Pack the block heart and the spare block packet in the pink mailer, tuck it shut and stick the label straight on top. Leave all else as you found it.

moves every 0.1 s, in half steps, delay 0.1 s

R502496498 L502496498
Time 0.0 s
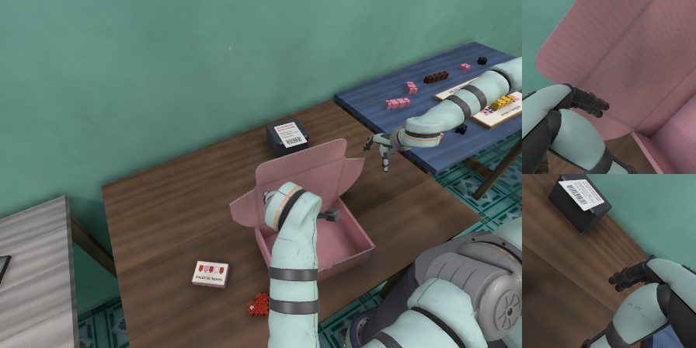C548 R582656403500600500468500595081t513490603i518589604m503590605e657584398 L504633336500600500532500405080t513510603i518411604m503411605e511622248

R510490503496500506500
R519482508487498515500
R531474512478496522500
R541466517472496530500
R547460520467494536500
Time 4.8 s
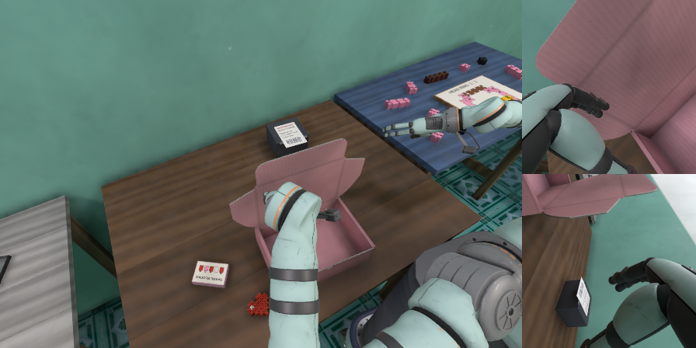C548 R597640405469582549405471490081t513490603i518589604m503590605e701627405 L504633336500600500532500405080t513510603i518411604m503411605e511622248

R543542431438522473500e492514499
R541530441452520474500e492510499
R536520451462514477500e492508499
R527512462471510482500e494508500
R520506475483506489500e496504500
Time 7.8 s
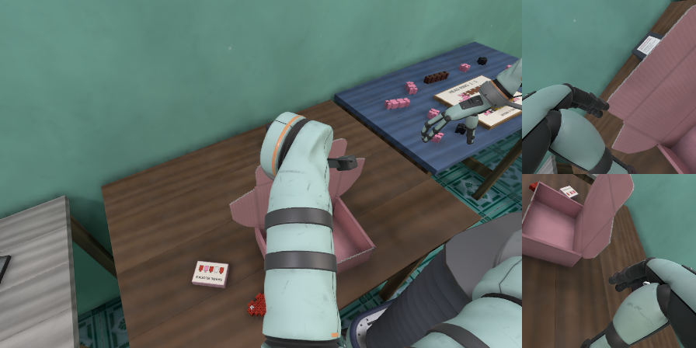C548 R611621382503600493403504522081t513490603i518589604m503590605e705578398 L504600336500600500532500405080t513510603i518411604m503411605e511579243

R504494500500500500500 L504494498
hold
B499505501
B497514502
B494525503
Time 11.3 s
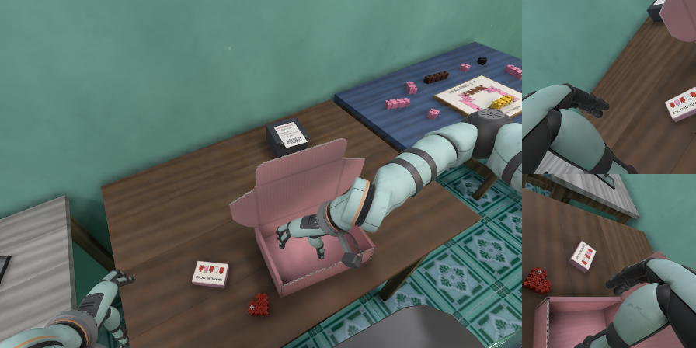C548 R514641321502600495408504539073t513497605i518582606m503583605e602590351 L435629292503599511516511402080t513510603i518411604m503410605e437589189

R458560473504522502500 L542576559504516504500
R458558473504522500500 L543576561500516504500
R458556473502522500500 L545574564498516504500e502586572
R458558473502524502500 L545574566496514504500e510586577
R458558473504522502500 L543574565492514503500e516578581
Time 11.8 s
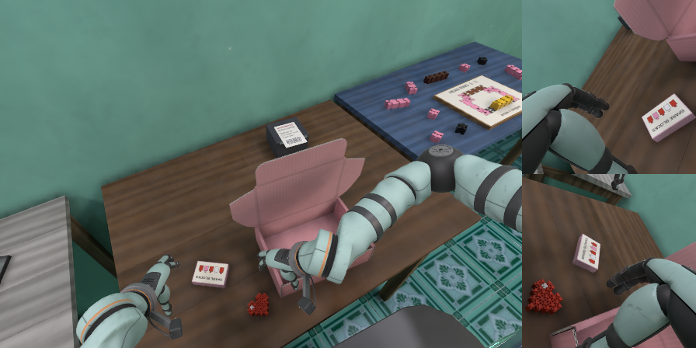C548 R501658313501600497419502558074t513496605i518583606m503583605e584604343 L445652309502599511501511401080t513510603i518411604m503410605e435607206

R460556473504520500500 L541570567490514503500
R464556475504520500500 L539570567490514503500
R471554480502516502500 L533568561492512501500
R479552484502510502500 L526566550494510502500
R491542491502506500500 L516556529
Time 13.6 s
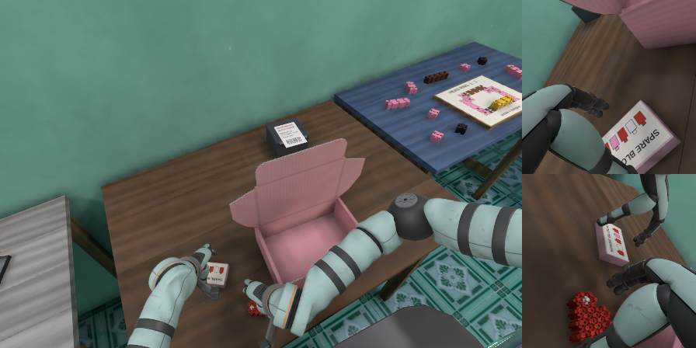C548 R490680306501600500431500573074t513496605i518583606m503583605e569618326 L456680329500600500487500401080t513510603i518411604m503410605e444628233

R500508498t500502500i500499500m500498500 L502506502t500499500i500501500m500502500
R500518498500502500500t500505500i500496500m500495500 L502516502t500495501i500505501m500505500
R502520500m500495500 L502520502t500496501i500506501m500505500
R502518500t500504500i500496500m500495500 L502518502t500492501i500507501m500505500
R502516500t500504500i500496500m500495500 L502516500i500506500m500505500
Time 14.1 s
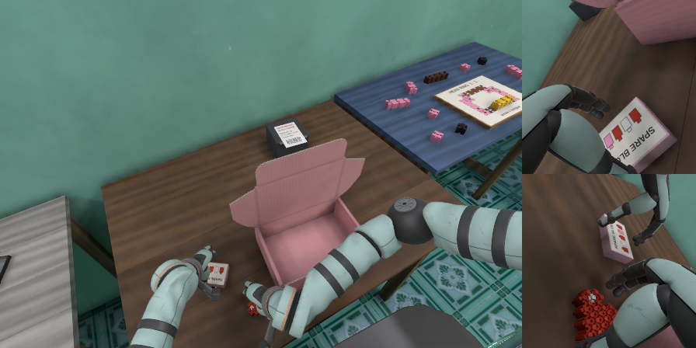C548 R489684306501600500432500573067t513500605i518580606m504579605e569620324 L456684329501600500487500401079t513507604i518416605m504415605e445629234

R502512498500500502500t500504500i500496500m500495500 L502514500t500495500m500505500
R502506498t500504500i500496500m500495500 Lt500496500i500504500m500505500
R502502498t500504500i500496500m500495500 L502500498t500496500i500505500m500505500
Rt500504500i500496500m500495500 Lt500495500i500505500m500505500
Rt500504500i500496500m500495500 Li500504500m500505500
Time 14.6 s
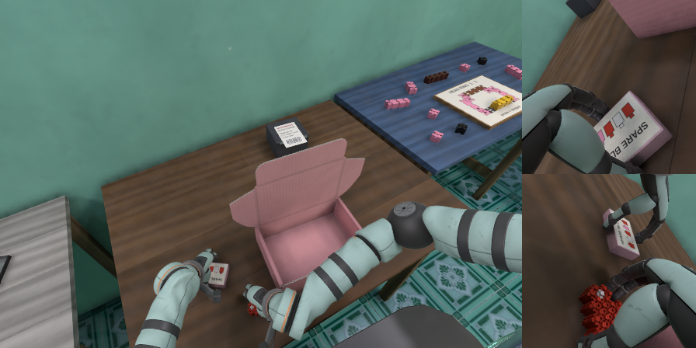C548 R489688306500600500432500573055t513505605i518574606m504572605e569621323 L456687329500600500487500401063t513499605i518424605m504422605e446631235

Rt500504500i500496500m500495500 Lt500496500i500505500m500505500
Rt500499500i500496500m500501500 Lt500501500i501500500m500505500
Ri500496500m500501500 Lt500498500i500501500m500501500
Rt500501500i500500499m500499500 Lt500492500i500504500m500501500
R502496500t500508500i500498500m500497500 Lt500485500i499508500m500502500
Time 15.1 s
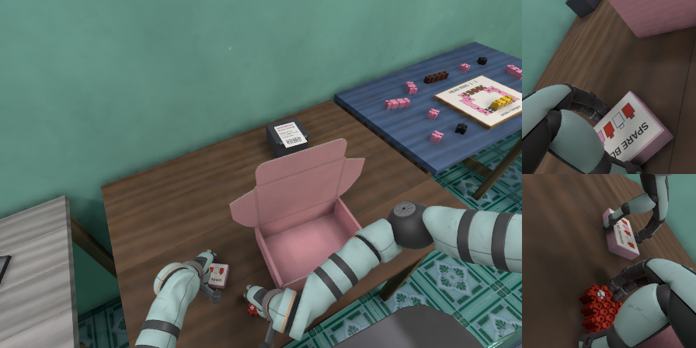C548 R489688306500600500432500573051t513506605i518569606m504569605e569621323 L456687329500600500487500401058t513498605i518427605m504427605e446631235

Rt500514499i500495499m500495499 Lt500485500i500509500m500504500
Rt500515499i500492500m500495499 Lt501485499i500510499m500506499
Rm500494499
Rt501514498i500491499m500493498
Rm500493499 Li499509500
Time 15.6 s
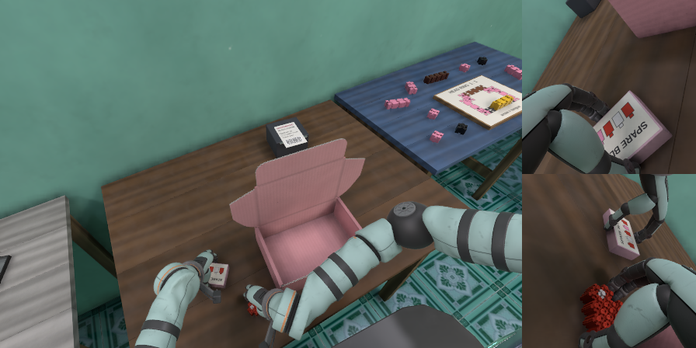C548 R489687306500600500432500573047t513508605i518568605m504568605e569621323 L456687329500600500487500401054t513495605i518428605m504427605e446631235

R502482500 L504486500
R502456500 L504468498
R504432502500494498500e500468526 L508456499500504500500
R504412506498486496500e499452538 L518452497500510500500
R509406517498476494500t500513499i500491499m500493499e510444547 L530452498500516502500
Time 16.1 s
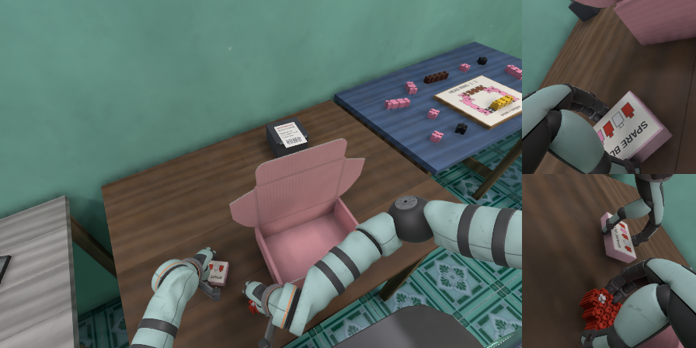C548 R489679307501600500431500572039t513513604i518565605m504565605e569618326 L457682329500600500486500401054t513495605i517428605m504427605e444629234

R520412530498468494500e530442556 L538456497500522502500
R537426541496464498500i500490499e551444562 L546458498500526500500
R552444550496462500500m500495499 L550458498500530498500
R566460555496462502500 L552460500500530498500
R574474556496464504500 L554460502500530500500
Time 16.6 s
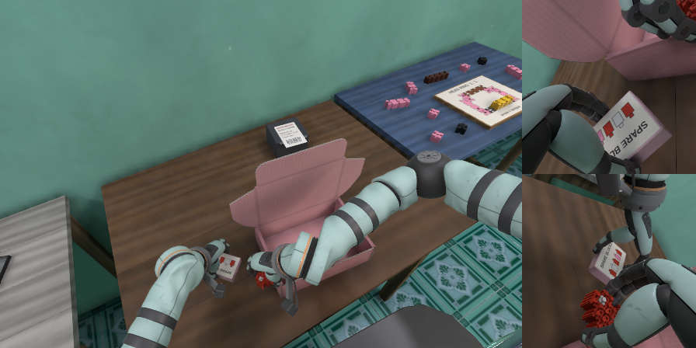C548 R496658316504600499413504549038t513513605i518564605m504563605e580603342 L467671329500600501464501407054t513495605i517428605m504427605e441624237

R582482554498464504500 L554462502500530500500
R586488553498466504500 L552462502500530500500e502494530
R590492551500470504500 L552462504500528500500
R593494549500472504500 L550466506498526500500
R593496545500474502500 L546470508498526500500t499486500i500509500
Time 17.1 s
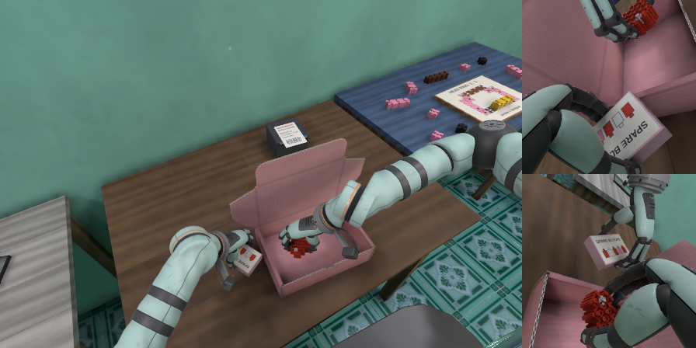C548 R518654331500600498402501518038t513513605i518563605m504563605e610595351 L481661330500600501440501420054t513495605i517428605m504427605e440621244

R591496541502478500500 L541472509500522498500
R578496534502484498500 L534478507500518500500
R556496524502490498500 L524482506500514500500
R533496513502494498500t501512498i500493499m500497500 L516486503500508498500
R514498503t500510499i500495499m500498500 L508492501500504500500
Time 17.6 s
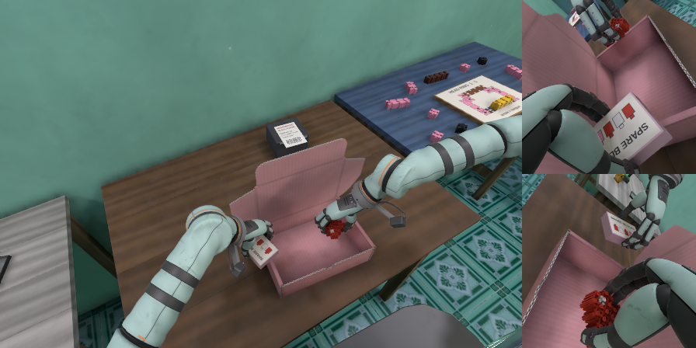C548 R539653341499600500400499500038t513513605i518563605m504563605e632586349 L491655333500600500425500433054t512495605i518428605m504427605e441618253

L502496498500502500500t501486499
hold
hold
hold
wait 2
R500498496
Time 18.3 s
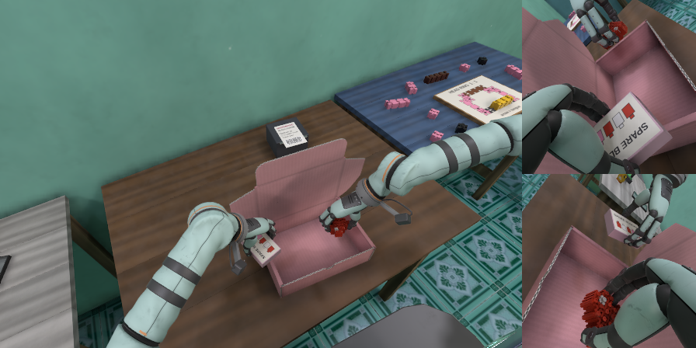C548 R541653342500600500400500499038t513513605i518564605m504563606e633585349 L492654333500600500424500435054t512495605i518428606m504427605e442618254

hold
Lt502486499
hold
R500500498 L504498500
R500516498500498500500 L525502512
R502536498500496500500 L548508524500502500500
R502552500500496500500 L573514538500504500500
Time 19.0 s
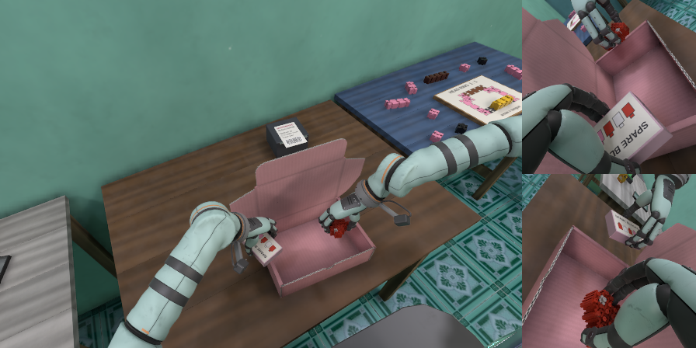C548 R541655342500600500400500498038t513513605i518564605m504563606e633587349 L494655334500600500424500435054t513495605i518428606m504427605e443619256

R502562500 L589522547502504500500
R502566498 L579538548502504500500
R502566498t501511498i500493499m499496499 L559554541
R500560498t501513498i500492499 L530570522e551538512
R500554496502498500500t501514498i500491499m500495499 L510582505
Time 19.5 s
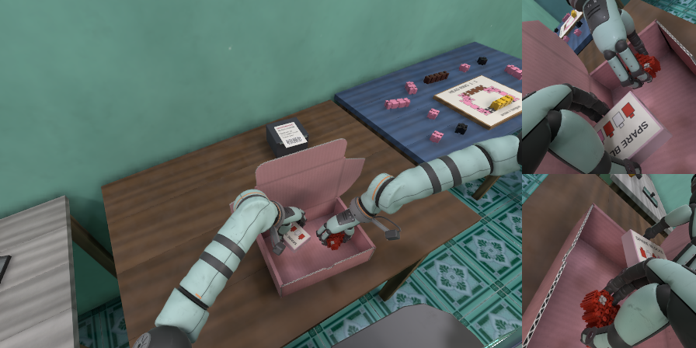C548 R541672342500600500400500496038t513513605i518564605m504563606e631598347 L513664346500600500422500437054t513495605i518428606m504427605e457625271

R498546496t501511498i500492499m500496499 L500578498502500500500
R498538496t501509499i500494499m500497499 L498566498
R500526498 L498548498
R502516500 L500528498
R502508498 L500512496
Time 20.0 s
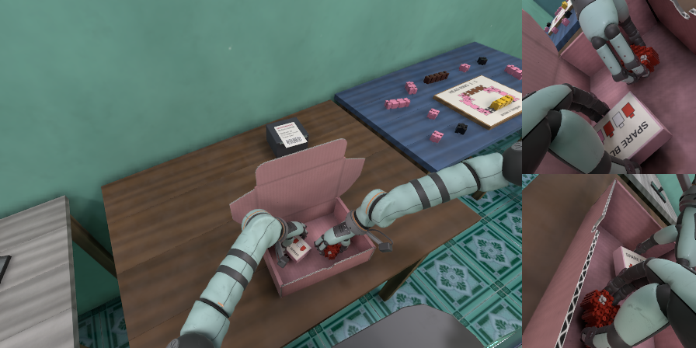C548 R541685342500600500400500495038t514513605i518564605m504563605e628606345 L514684347500600500422500438054t513495605i518428606m504427605e465633269

hold
hold
hold
hold
hold
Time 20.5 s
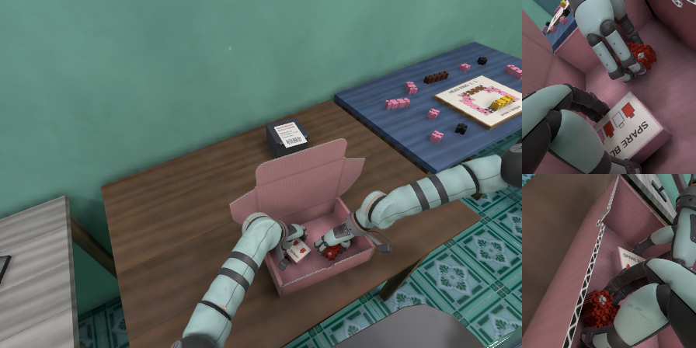C548 R541686342500600500400500495038t514513605i518564605m504563605e628607345 L514686347500600500422500438054t513495605i518428606m504427605e466633268

L498498500
hold
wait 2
R500498498t500505500i500497500m500499500 Lt500493500i500505500m500502500
R500500498t499500500i500499500m500499500 L500498498t499500500i500501500m500501500
Rt500499500i500501500m500501500 Lt500501500i500499500m500499500
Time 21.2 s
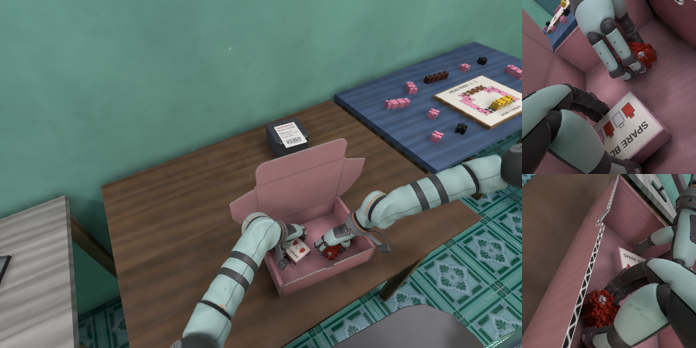C548 R541686342500600500400500495039t514512605i518564605m504563605e628607345 L514686347500600500422500438055t513495605i518428606m504427605e466633268

Rt500499500i500502500m500502500 L500498498t500501500i500498500m500498500
Rt500498500i500503500m500503500 Lt500501500i500497500m500497500
Rt500497500i500503500m500503500 Lt500502500i500497500m500497500
Rt500492500i500508500m500509500 Lt500507500i500493500m500493500
Ri500509500m500510500 Lt500506500
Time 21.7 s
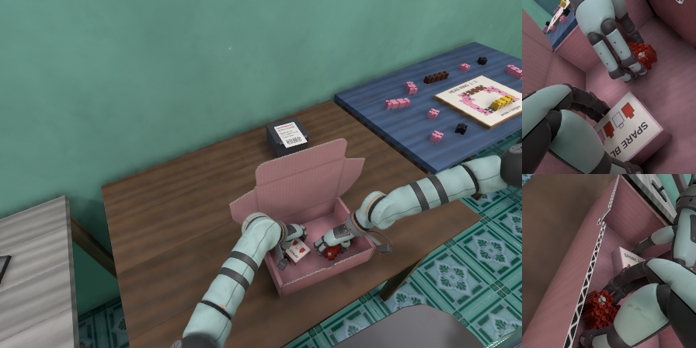C548 R541687342500600500400500495045t514510605i518567605m504566606e628607345 L514686347500600500422500438061t513498604i518425606m503424605e466633268

Rt499495500
hold
R500492498 L500492498
R500468498 L500470498
R498440496 L500444498
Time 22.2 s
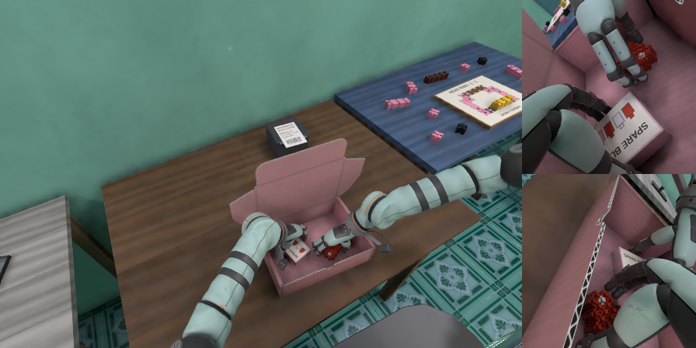C548 R541686342500600500400500495061t513503605i518576605m504576606e628607345 L514686347500600500422500438073t513504604i518419606m503418605e465633268

R500412496 L500418496
R504392498 L496398496
R520388506 L483394489
R533390517500498500500 L469398480500506500500
R523398536504488500500 L460412475506522500500
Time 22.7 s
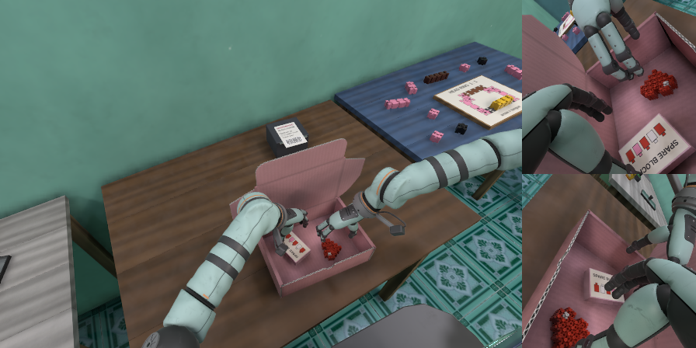C548 R543662343500600501400500495061t513502605i518576605m504576605e634591348 L512664347500600501422500437073t513504604i518419606m503418605e457625270

R508408551508478501500 L456426473510536503500e461466485
R502416546514466501500 L456436479512544503500
R507422535518456501500 L457438485514548501500
R514434527518450503500 L459436489514548501500
R518444525516446503500 L461436491514548503500
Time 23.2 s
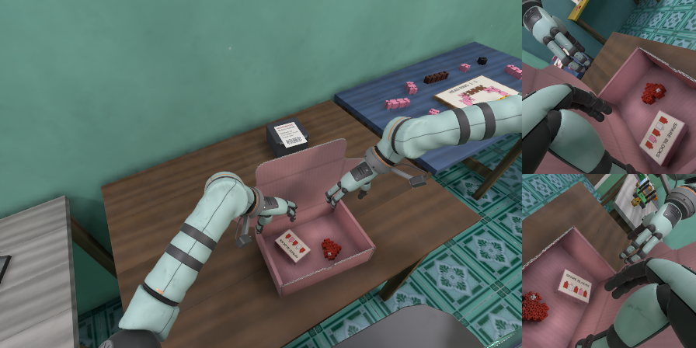C548 R546640353498600509403501475061t513502605i518576605m504576605e639574347 L502645341499600509408503462073t513504604i518419606m503418605e446614267

R523454534514444503500 L460440495516550503500
R527464542512442505500 L458446501514550503500
R528476552507444509500 L455454511514552503500
R527482560505446508500 L454464521514552501500
R525488560505448510500 L457476533512548499500
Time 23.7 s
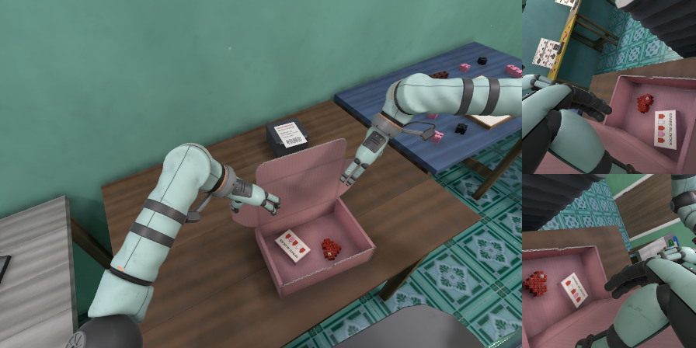C548 R553627366484597518432502426061t513502605i518576605m504576605e639576347 L489628341506597524401502514073t513504604i518419606m503418605e443604271

R524490558503454510500 L461486539510542501500
R519494546502464506500 L471492534508532501500
R512496529502476504500 L482494523506522500500
R507496513502488502500e482512505 L491496509
L498496500500502502500
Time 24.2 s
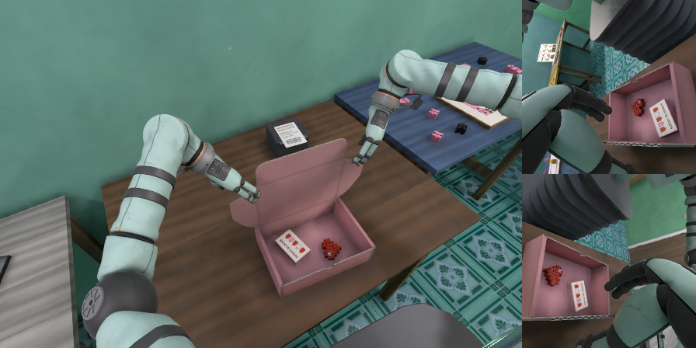C548 R558625380470595510465499406061t513502605i518576605m504576605e631579350 L480625351516594529412501548073t513504604i518419606m503418605e449597281

hold
hold
hold
hold
hold
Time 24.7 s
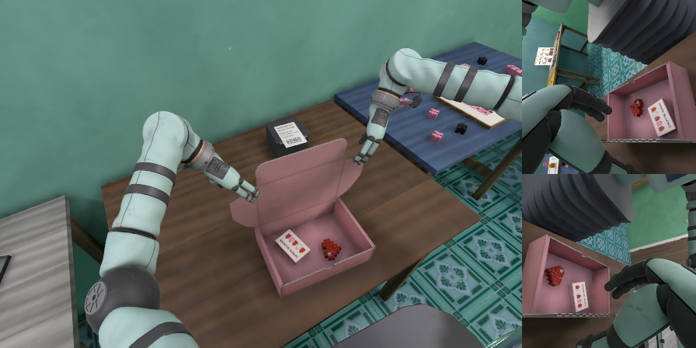C548 R558625380469595510467500406061t513502605i518576605m504576605e630580350 L480625351516595528413500549073t513504604i518419606m503418605e449596282

R500502498502498500500t500501500i500497500m500497500 L500502498500502500500t500497500i500502500m500503500
R502508498502496500500t500503500i500495500m500495500 L500508498500504500500t500495500i500504500m500505500
R502510498500496500500t500504500 L500510498502504500500t500495500i500504500m500505500
R502510498500496500500i500495500m500495500 L500510498502504500500t500495500i500504500m500505500
R502510498500496500500t500503500i500495500m500495500 L500510498500506500500t500495500i500504500m500505500
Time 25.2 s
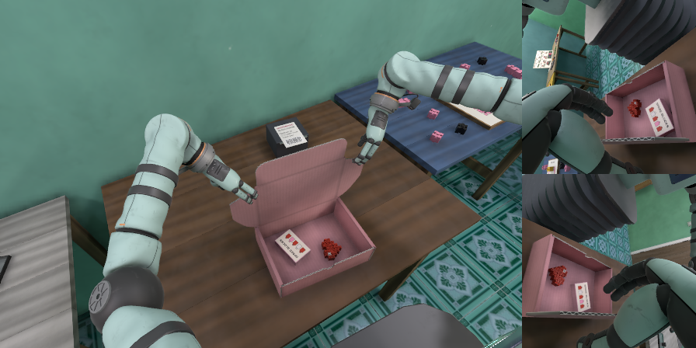C548 R558627381469595510469500405054t513505605i518572605m504572606e629581350 L480627352517594528414500551063t513499605i518423606m504423605e450597283

R504510496500496500500t500503500i500495500m500495500 L500510496500506500500t500495500i500504500m500505500
R502512496500494500500t500503500i500495500m500495500 L500510498500506500500t500495500i500504500m500505500
R502514498500492500500t500504500i500495500m500495500 L500512498500506500500t500495500i500504500m500505500
R502514498500494500500i500495500m500495500e486524501 L500514498500506500500t500496500i500504500m500505500
R500514498500494500500t500504500i500495500m500494500e486524501 L500516498500508500500t500496500i500504500m500505500
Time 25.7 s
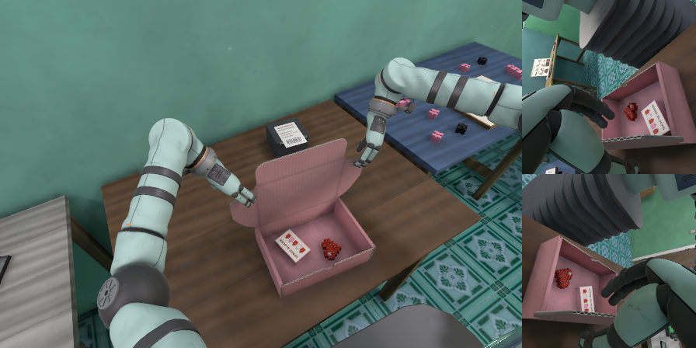C548 R559631381469595508475500403042t513510605i518564605m504564606e628584350 L480631352519594527417500556049t513492605i518429606m504431605e452598284

R500514498500494500500t500504500i500495500m500494500e486516501 L500516496500508500500t500496500i500505500m500505500
R500514498500494500500t500504500i500495500m500494500 L500514496500506500500t500496500i500504500m500505500
R502510498502494500500t500505500i500495500m500494500 L500510498500504500500t500496500i500505500m500505500
R502508496502496498500t500505500i500495500m500494500 L500508498500504502500t500496500i500505500m500505500
R500506496500496498500t500506500i500495500m500494500 L500506496502504502500t500496500i500506500m500505500
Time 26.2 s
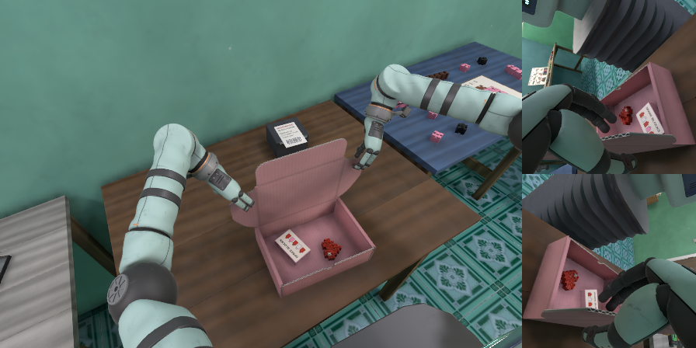C548 R559635381468594507480500402029t513515605i518557605m504556606e626588350 L480635352520594526421501561038t513487605i518435606m504437605e454599285

R500504498500496500500t500506500i500495500m500494500 L500506496502504500500t500496500i500506500m500505500
R500504498t500506500i500494500m500494500 L500506498t500496500i500506500m500505500
R500504498500498500500t500506500i500494500m500494500 L500504498500502500500t500496500i500506500m500505500
R500502496500498500500t500506500i500494500m500494500 L500502496500502500500t500495500i500506500m500505500
Rt500506500i500494500m500495500 Lt500495500i500506500m500505500
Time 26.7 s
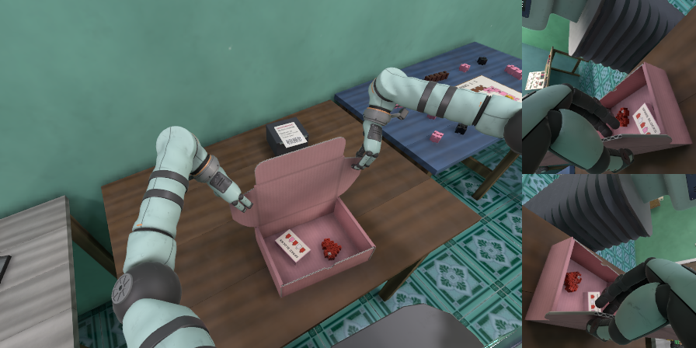C548 R559638381468595505483500401011t513524605i518548606m504546606e625589351 L480638352521594526423500563023t513481605i518445606m504446605e455600286

Rt500503499i500496500m500498499 L502496494t500495500i500506500m500505500
R500498496t501510497i499495497m500496497 Lt500495500i500506500m500505500
R500498494t502518494i499491495m500493496 Lt500495500i500507500m500505500
R500496494t502522491i499490493m500492495 L500498494t500495500i500507500m500505500
R500496494t502519492i500493496m500490495 L502498494i500506499
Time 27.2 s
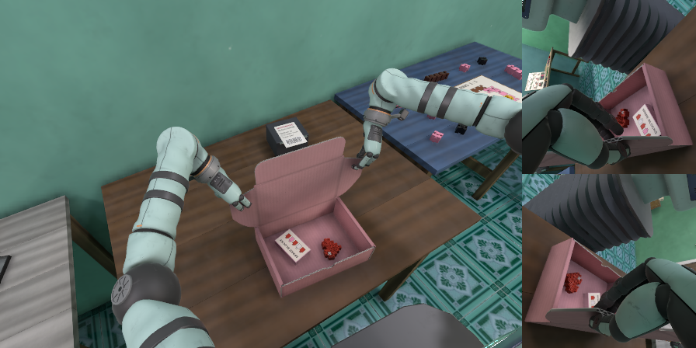C548 R559638380468595506483500401001t513529604i517540603m503545606e625589350 L480638351521594526423500564008t513474605i518454606m504453606e455601285

R500496494t502519493i500492497m501489495 L502498494t500492497i500506497m500502498
R501496492i499492497 L503498492t501484494i499509495m500504497
Rm502489494 Lt502479491i499510494m500506496
R501498492 L502496494m500508496
R501498490500502500500 L505496492500498500500t503482493m500509496
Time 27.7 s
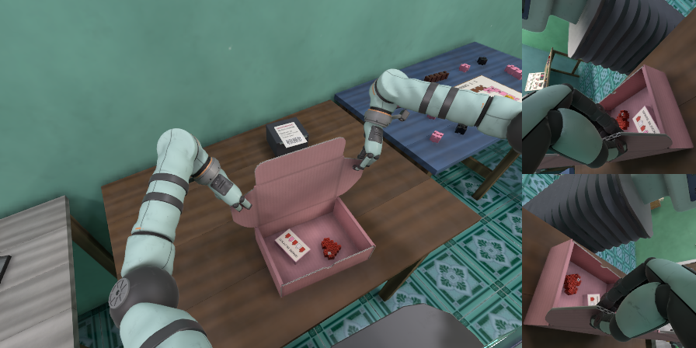C548 R559638379468595506483500401000t513529604i516539603m505544605e626589350 L480638350521594526423500564000t513470603i518460603m503454605e454601284

R499496484500514500500t503519492i501492496m499492496 L511496487500484500500
R496498478500530498500 L517496483500470500500
R494498471500536498500 L521496482498464500500i498508496
R494498469500538500500 L523498482498462502500
R494498471500538500500 L523498484500462500500t501481492m501505497
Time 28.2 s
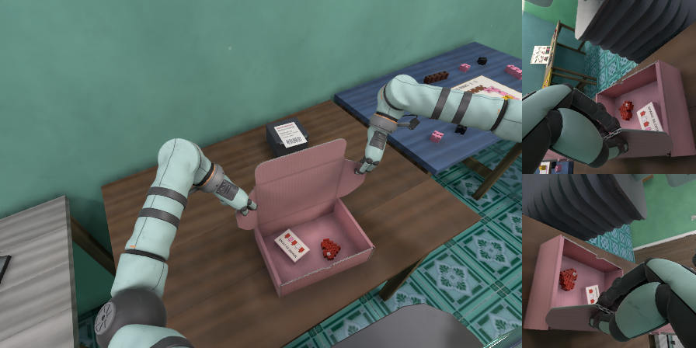C548 R559638375472595513462501407000t514529604i519538603m505543605e633590348 L484638347514595528411499545000t514470604i519461603m502456604e449605278

R492498473500538500500 L521498486500462500500
R490500477500540500500 L521500488500462500500
R488500479500540500500 L523500490500460498500e496528472
R485500481500540502500 L523500494502460498500
R485502483502540502500 L522500496502460498500i497510495m501504498
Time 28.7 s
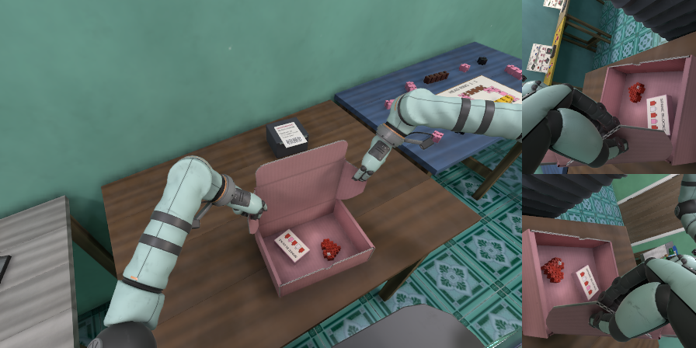C548 R557638369479595522431502428000t514529604i519539603m505542605e643589344 L489639344502595531401499510000t514470604i519460604m503457604e446612269

R485502483502538502500e517488493 L520502498502460498500
R485504483502538504500e512486495 L520502498504460498500
R485506483506538506500 L523504494508462499500
R487508481510538507500 L525508492512464501500
R490512477511536509500 L525510492514464501500
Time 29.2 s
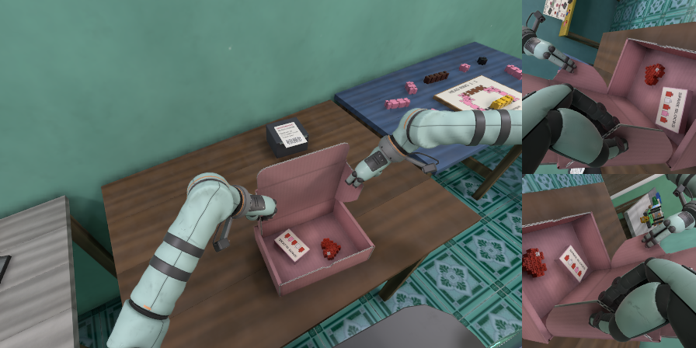C548 R554639365486593533410501457000t514529604i519539603m505541604e648586342 L494639343490593534404500474000t514470603i519460604m504457604e445617263

R490512477513532511500 L523512490516466499500
R492518475517526511500i498491495m499495497 L521516486522474502500t500482493i497512494m500502499e521552463
R496522474521518512500 L519520481526482506500
R504524474525508512500 L516524479528490506500
R508526475529502512500 L512526475527496508500
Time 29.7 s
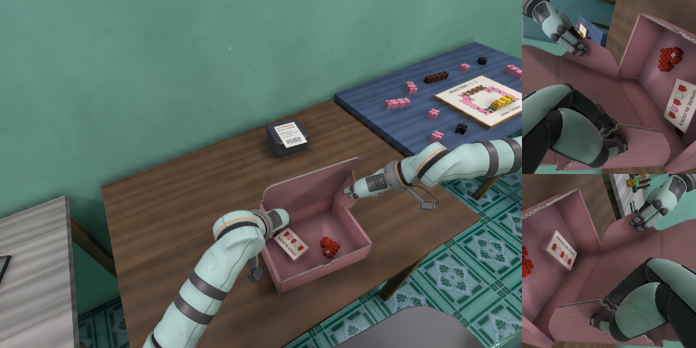C548 R552643359486585550402496480000t513530604i515540603m504541604e652593339 L499643339478585548413505451000t513470603i517459604m504458604e449628254

R510530473529500512500 L510530473529500510500
R510532475529500510500i502489495m500496499 L508532475529502512500
R510532479531498510500 L508532477529502512500
R510532481531496508500 L506534478529504512500
R509534485530494504500 L503534482527508516500
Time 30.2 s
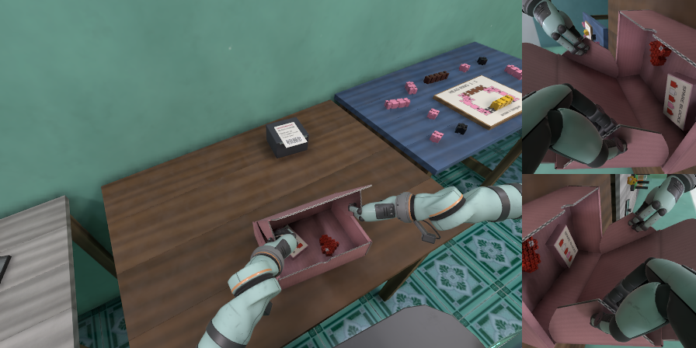C548 R554651353477567571403491477000t513530604i515540604m504541605e658610327 L501651334471567569412509454000t513469604i517459604m503457604e456639236

R511534487530490500500 L499532484523510520500
R511530489528488498500 L497530486521512520500
R509526493524490498500 L497526488517510517500
R504514496514494499500 L499514492509506511500
hold
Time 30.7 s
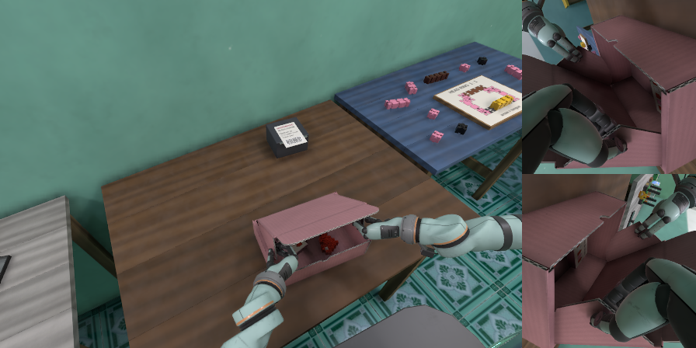C548 R557658351470548582405498467000t513530604i515540604m504541605e662620315 L501658330469548582407503463000t513469604i517459604m503457604e457641224

Rt501518493i501488493
R500498500
Rt501514495i501490495m500497498
R500496498t500505499i499497499m500499500
Rt500499500i499501500m500501500
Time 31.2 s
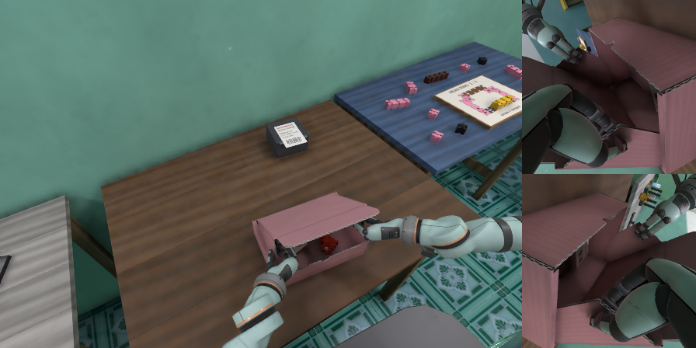C548 R557659351470547583406498467000t513529604i515540603m504541605e662621314 L501659330469547583407502464000t513469603i517459604m503457604e457641223

Ri500502500m500502500
Rt500499499i500502500m500502500
Rt500499499i499503500m500503500
Rt500497500i499507501m500506500
Rt500497500i501508501m500509500
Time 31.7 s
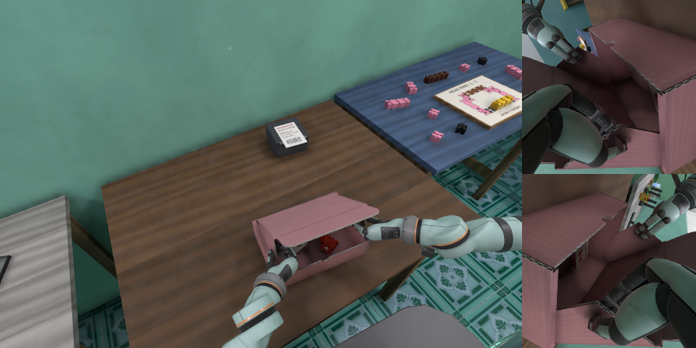C548 R557659351470547583406498467005t513525604i515543603m504544605e662620315 L501659330469547583407502464000t513469603i517459604m503457604e457641224

Rt500497500i501507501
Rt500499500i502505501
Rt500501501i502503501
Rt500503500
Rt500503500 Lt501483493i499514493m500502500
hold
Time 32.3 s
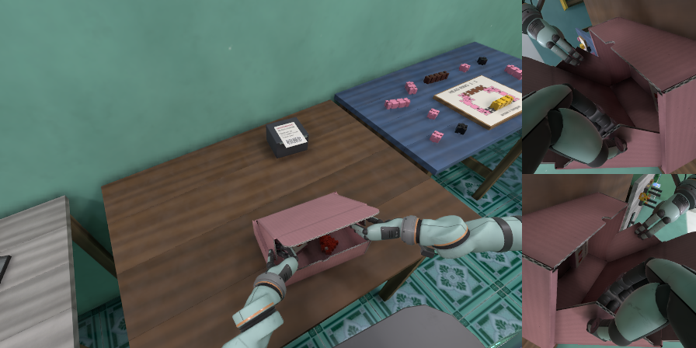C548 R557659351470547583406498467015t513524604i517552605m504552605e662620315 L501659330469547583407502464000t513469603i517459604m503457604e457641224

hold
R508484477t500494500i500507500m500507500
R519472459498500500500t500487500i500512500m500512500
R540472469488502499500t500482500i500517500m500516500
R565478493478506498500t500482500i500518500m500518500
R577484516468510498500t500483500i500518500m500518500
